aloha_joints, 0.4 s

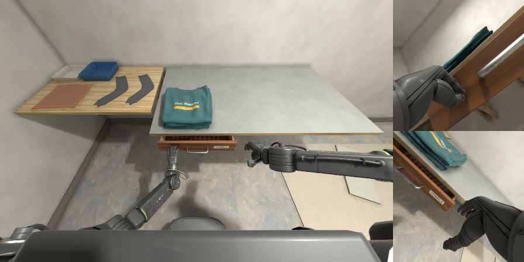R joints 87 71 -123 136 21 -59 89, 397 -237 871, 0 0 -100, 100 3 0, 68, tips 13 -1 104, 17 80 105, 3 80 106, -11 80 102, -23 80 90. L joints 4 10 -37 63 -123 -47 142, 524 112 725, 87 0 -50, -50 0 -87, 0, tips 11 -30 104, 18 -37 103, 4 -37 104, -11 -41 102, -24 -44 92. Torso joints 739. Base. Head 0 52. Camera 125 -1 1402, 62 0 -79, 0 -100 0
[0.070, 0.172, -0.651, 1.103, -2.154, -0.820, 2.473, 0.00, 0.011, -0.030, 0.104, 0.018, -0.037, 0.103, 0.004, -0.037, 0.104, -0.011, -0.041, 0.102, -0.024, -0.044, 0.092, 1.515, 1.238, -2.149, 2.372, 0.362, -1.033, 1.549, 0.85, 0.013, -0.001, 0.104, 0.017, 0.080, 0.105, 0.003, 0.080, 0.106, -0.011, 0.080, 0.102, -0.023, 0.080, 0.090, 0.739, 0.000, 0.000, 0.000, 0.000, 0.906]

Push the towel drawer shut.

[0.231, 0.116, -0.662, 0.896, -2.174, -0.813, 2.556, 0.00, 0.011, -0.034, 0.102, 0.019, -0.043, 0.105, 0.003, -0.040, 0.105, -0.011, -0.042, 0.102, -0.023, -0.044, 0.092, 1.516, 1.238, -2.149, 2.370, 0.365, -1.031, 1.548, 0.85, 0.013, -0.001, 0.104, 0.017, 0.080, 0.105, 0.003, 0.080, 0.106, -0.011, 0.080, 0.102, -0.023, 0.081, 0.090, 0.739, 0.000, 0.000, 0.000, -0.001, 0.906]
